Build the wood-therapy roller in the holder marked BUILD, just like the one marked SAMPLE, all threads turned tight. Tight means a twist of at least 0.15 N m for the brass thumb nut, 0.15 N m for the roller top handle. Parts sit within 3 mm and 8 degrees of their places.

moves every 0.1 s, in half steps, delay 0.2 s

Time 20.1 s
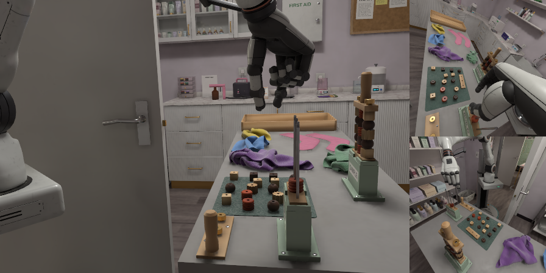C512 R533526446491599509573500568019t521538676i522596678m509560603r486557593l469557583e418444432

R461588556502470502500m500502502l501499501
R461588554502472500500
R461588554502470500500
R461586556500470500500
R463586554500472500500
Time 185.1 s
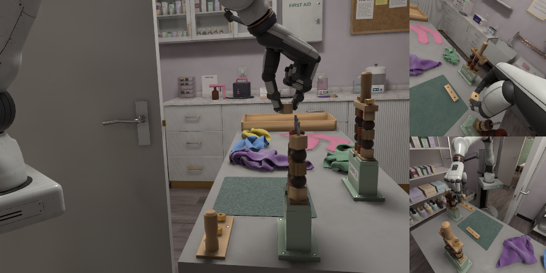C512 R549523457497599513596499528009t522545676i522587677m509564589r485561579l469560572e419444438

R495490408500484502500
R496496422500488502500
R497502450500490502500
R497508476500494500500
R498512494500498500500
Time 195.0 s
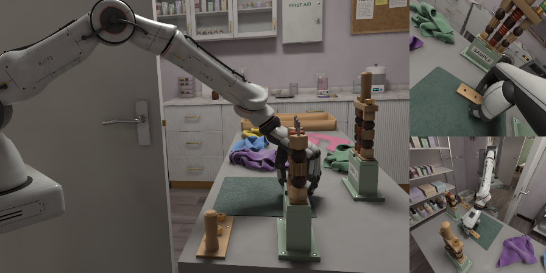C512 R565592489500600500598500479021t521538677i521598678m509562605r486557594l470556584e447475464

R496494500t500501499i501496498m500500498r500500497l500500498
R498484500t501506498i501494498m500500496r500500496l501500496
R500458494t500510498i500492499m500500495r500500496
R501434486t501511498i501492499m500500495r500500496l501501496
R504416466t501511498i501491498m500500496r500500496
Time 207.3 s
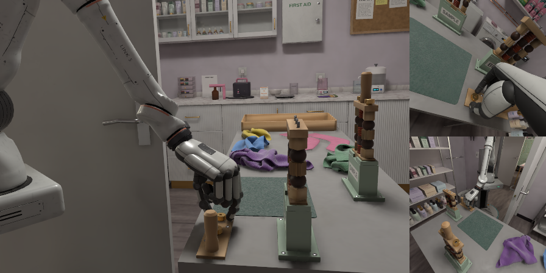C512 R507590449504600498593495463013t521541677i522589679m509562605r486557594l469555585e415442448

Rm500500495r500500496l501501496
Rm500500495r500500496l501501496
R498498500m500500496r500500496
Rm500500496r499501496l500501497
Rt501510498i501493499m500500496r499501496l500500497
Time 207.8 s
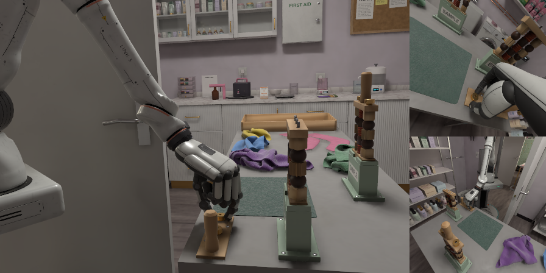C512 R507591449504600498593496463012t521542676i522588677m509562598r486557588l470557579e415442448

hold
Ri501493498m500500496r500501496l500501497
R500498500m500500496l500501497
R500494500
R500488500m499501497r500502498l500501498
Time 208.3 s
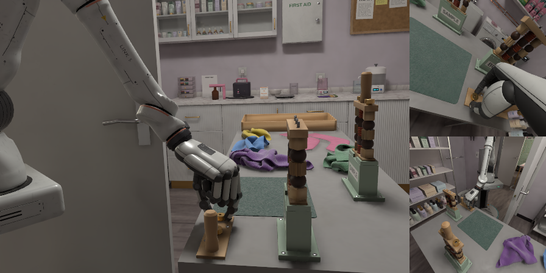C512 R507591449504600498593496463012t521542677i522588677m510562592r486558581l469558574e415442448

R500480500m499502498l500501499
R498482500r499502499
R498490500i501493498r499502499
hold
hold
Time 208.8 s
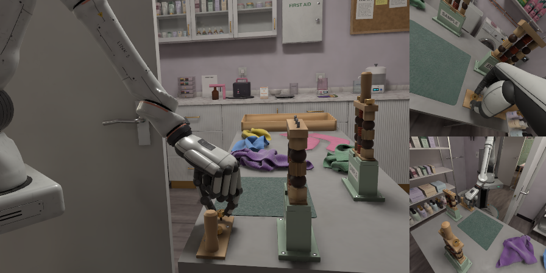C512 R507587449504600498593496462009t522545676i522587677m509564588r486560580l469559572e413441447

R498492500
R498482500
R500456500500498500500
R500430500500496500500
R500410498500494500500
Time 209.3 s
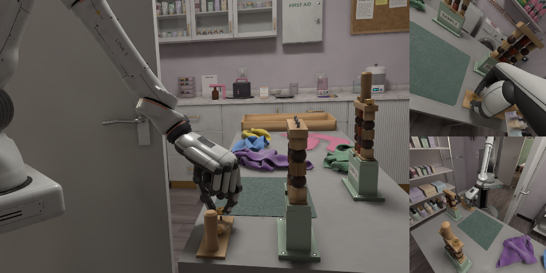C512 R507585450504600498593496463009t522545676i522587677m509564588r485561579l469560572e409439447

R498406498500490500500
R500402498500488500500
R502404498500488502500
R506404496500488502500
R513406487500488502500
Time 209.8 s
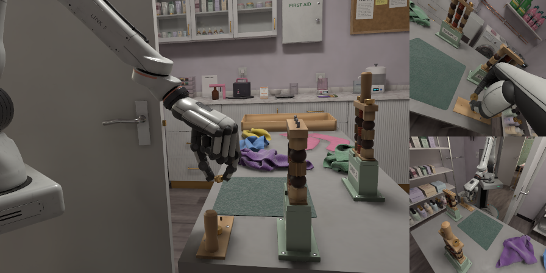C512 R507560449505600498595495470009t522545676i522587677m509564588r485561579l469560572e389433442

R521408479500488502500
R534412466502486500500
R547418451502486500500
R559428439500486502500
R566438434500486502500
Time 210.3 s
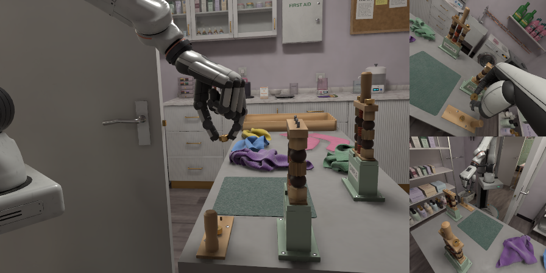C512 R513535443504600499598495482009t522545676i522587677m509564588r485561579l469560572e382432440

R570448432500486500500
R570454430500486498500
R568466428500486498500
R566478430500488498500
R559492441500490498500
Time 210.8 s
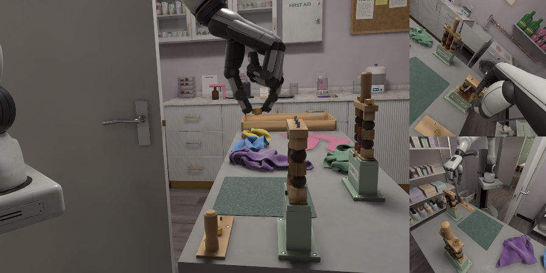C512 R531520425503600500600497495009t522545676i522587677m509564588r485561579l469560572e398435436

R544500456498492498500
R523506475
R506508492500498496500
R498508500
R496506502
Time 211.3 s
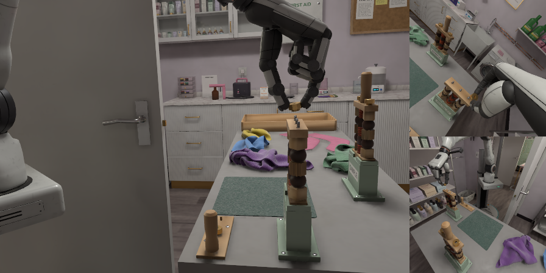C512 R543519412503600500600497503009t522545676i522587677m509564588r485561579l469560572e409440431

R498502502
hold
hold
hold
hold
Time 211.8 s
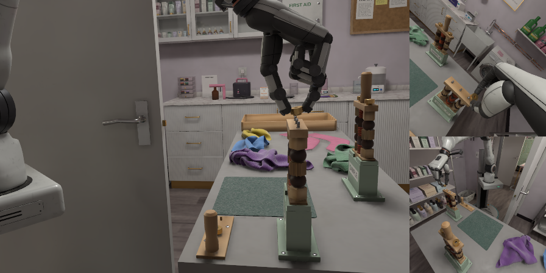C512 R543521412504600500600496503009t522545676i522587677m509564588r485561579l469560572e409440431

hold
R496498502
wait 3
R500500502
R502504504
R502506506
R502504508
R502504508
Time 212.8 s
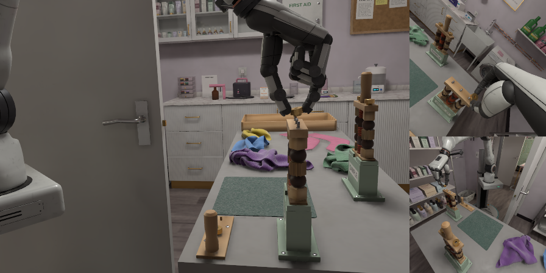C512 R544522413504600501600496503009t522545676i522587677m509564588r485561579l469560572e410440431

R500506504
R498508502
R498508500
R498508500
R498508500
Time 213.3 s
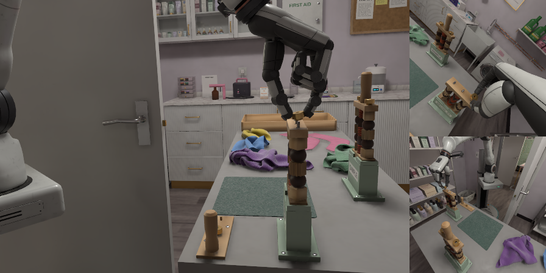C512 R544524414504600500600496503009t522545676i522587677m509564588r485561579l469560572e411440431

R498508500
R498508502
R496506500
R496496500
hold
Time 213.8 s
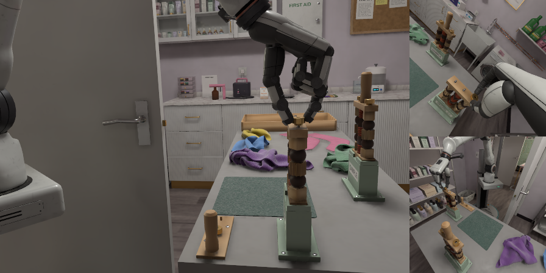C512 R545526414504600500600496503008t522546676i522586677m509564588r485561579l469560572e411440431

hold
R498498500
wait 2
Rt501505499i501496499m500500502r500499501l500500501
Rt500496500i500504500m500499503r500499503l500499502
Rt498495500i502505500m500499504r500499504l501499503
Rt492497500i507502500m500500504l501499503
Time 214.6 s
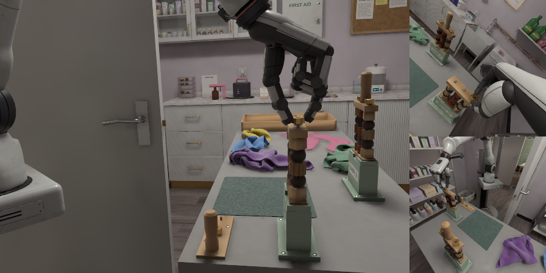C512 R545526414504600500600496503010t522545676i523588677m509564590r485561580l469559573e411440431

Rt485503500i513497500m500500503r500500503
Rt484508500i515492500m500500503l500500502
Rt489509500i510492500r500499502
Rt498509500i503492499m500500502l501500502
Rt505510499i496490498r500499501
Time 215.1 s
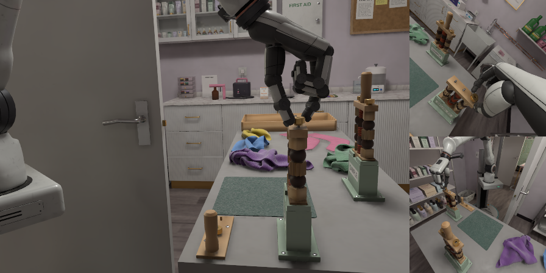C512 R544526414504600500600496503003t504549676i540583677m509563595r486560585l469558577e411440431

Rt509511499i494489497m500500501r500500501
Rt509506500i495492498m500500501r500500501
Rt509505499i495493497
Rt510505499i495493497r500500501l500500501
Rt511505498i494493497
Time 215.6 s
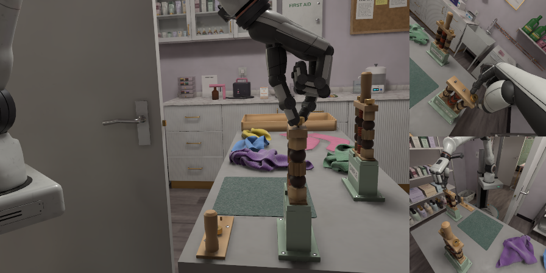C512 R545526414504600500600496503000t507553677i537580677m509563597r486559586l470558578e411440431

Rt511506497i493493496m500500501
Rt512507497i493493496
Rt512508497i493492496
Rt511510497i495491497
Rt509511497i496491497
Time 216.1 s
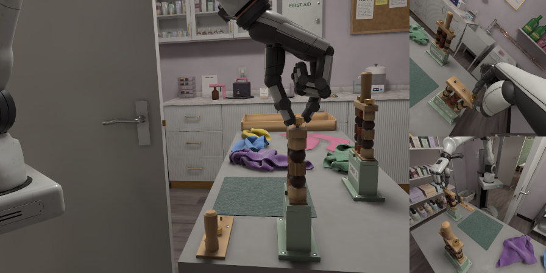C512 R545526414504600500600496503007t516546676i527585677m509563598r486560587l469558579e411440431

Rt503499500i497502500
Rt501496500i499505500
Rt500495500
Rt495497500i505503500
Rt488501500i511499500
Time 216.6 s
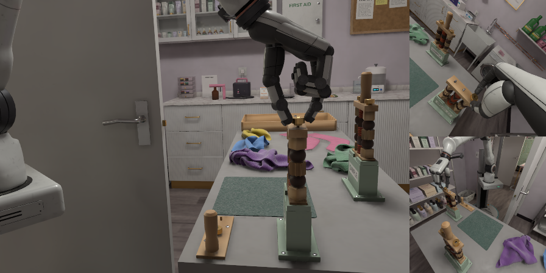C512 R545526414504600501600496503013t521542676i523589677m509564598r486560587l469558579e411440431

Rt484507500i515494500
Rt486509500i513492500
Rt494509499i506491499
Rt503510499i498490498
Rt509511498i494489497
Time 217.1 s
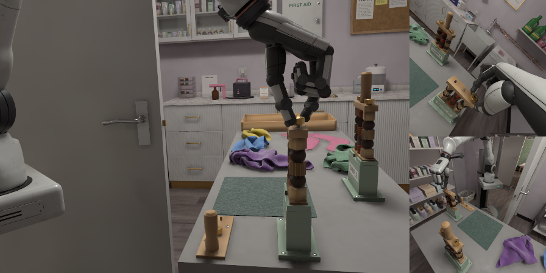C512 R544526414504600500600496503002t503549676i540582677m509564598r486560587l469558579e411440431

Rt510507500
Rt509505500i496493498
Rt509505499i495494497
Rt510505498i494494497r500500501
Rt511505498i493494497
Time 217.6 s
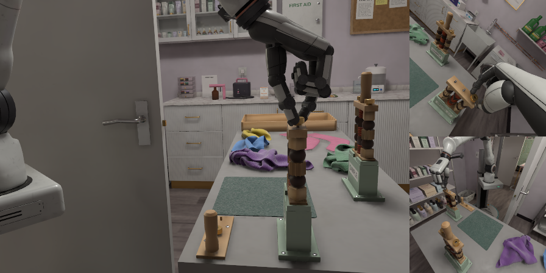C512 R545526414504600500600496503000t508552676i536581677m509564598r486560587l469558579e411440431

Rt512506498i493493497
Rt513508497i494492496
Rt512509497i494492496
Rt511510497
Rt505499500i496501500
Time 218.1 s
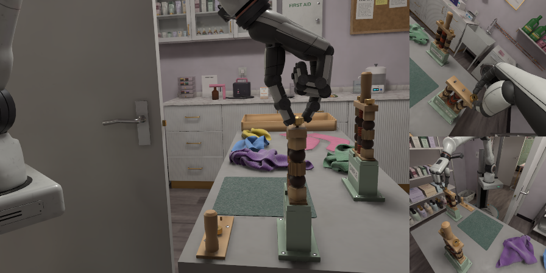C512 R545526414504600500600496503007t517546676i526585677m509564598r486560588l469558579e411440431

Rt503497499i499503500
Rt501495499i499505500
Rt498497500i503504500
Rt491500500i509501500
Rt485505500i514496500
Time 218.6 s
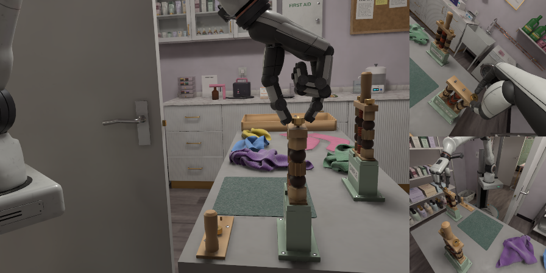C512 R544526414504600500600496503015t520541676i524591677m509564598r486560588l469558579e411440431

Rt484509500i514492500
Rt490509500i508491500
Rt499509500i501491499
Rt507511499i495489497
Rt509510499i494489497
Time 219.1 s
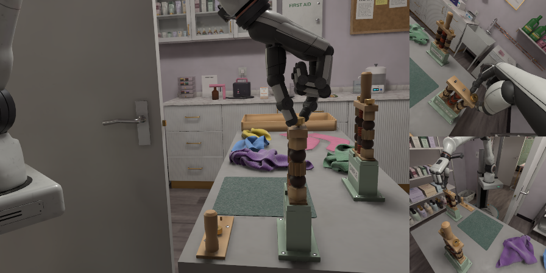C512 R544526414504600500600496503000t504553676i539580677m509564598r486560588l469558579e411440431

Rt509506500i495493498
Rt510505499
Rt511505499i495494497
Rt512505498i494494496
Rt512506497i493494496
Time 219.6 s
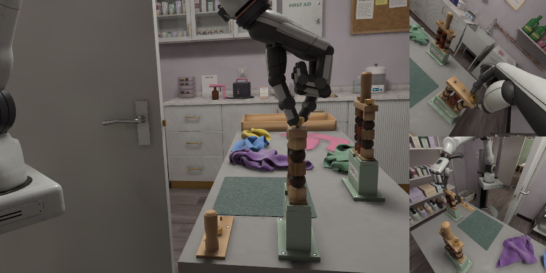C512 R545526414504600500600496503000t509551676i535582677m509564598r486560588l469558579e411440431

Rt512507497i493493496
Rt512508497i494492497
Rt511510497i495491497
hold
Rt503498500i497502500
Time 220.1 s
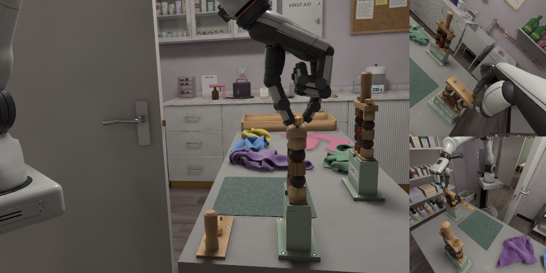C512 R545526414504600500600496503007t518546676i525586677m509564598r486560588l469558579e411440431

Rt501495500i499505500
Rt500495500i501505500
Rt494498500i506502500
Rt487503500i512498500
Rt484508500i515493500
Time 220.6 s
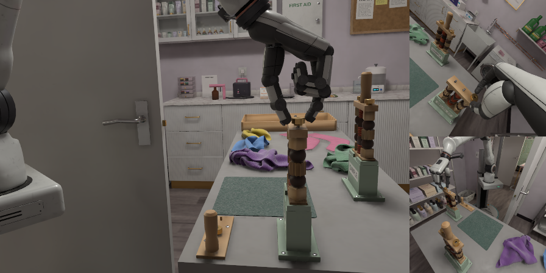C512 R544526414504600500600496503015t520541676i525591677m509564598r486560588l469558579e411440431

Rt488509500i512491500
Rt496509499i504491499
Rt504510499i497490498
Rt509511499i494489497
Rt509506500i494492498
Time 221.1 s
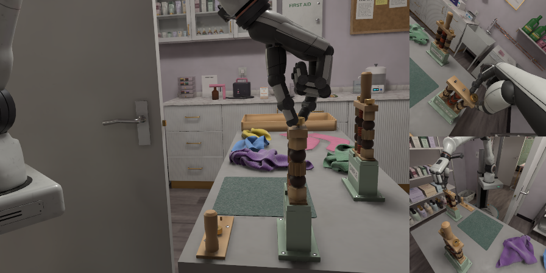C512 R545526414504600500600496503000t505553676i539580677m509564598r486560588l469558579e411440431

Rt509505499i495493497
R496500500t510505499i495493497
Rt510505498i494493496
Rt511506498i493493497
Rt512507497i493493496
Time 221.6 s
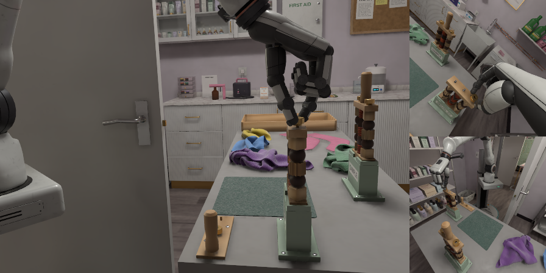C512 R544526414504600500600496503001t509551676i535582677m509564598r486560588l469558579e411440431

Rt512508497i493492496
Rt511509497i494491496
Rt510511497
Rt504499500i497501500
Rt502497499i499504500
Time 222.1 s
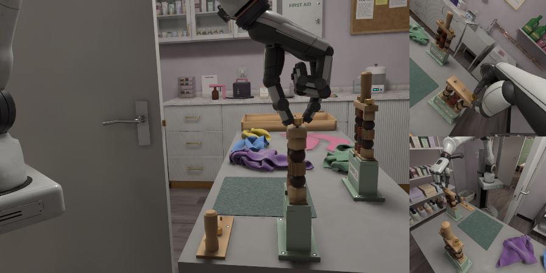C512 R544526414504600500600496503008t520546676i524585677m509563598r486560588l469558579e411440431

Rt501495499i500505500
R498498502t497497500i504503500
Rt489500500i510500500
Rt484506500i515495500
Rt485509500i514492500
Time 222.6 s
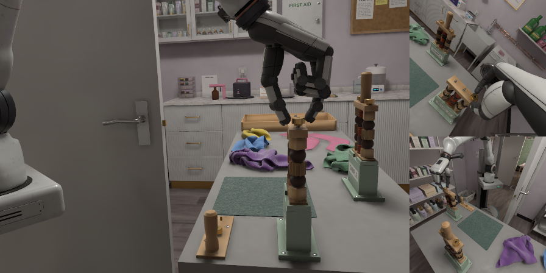C512 R544526414504600500600496503015t518541676i527590677m509564598r486560588l469558579e411440431

Rt492509500i507492500
Rt501510500i499491499
Rt507511499i494489497
Rt509510499i494489497
Rt509505499i495493497
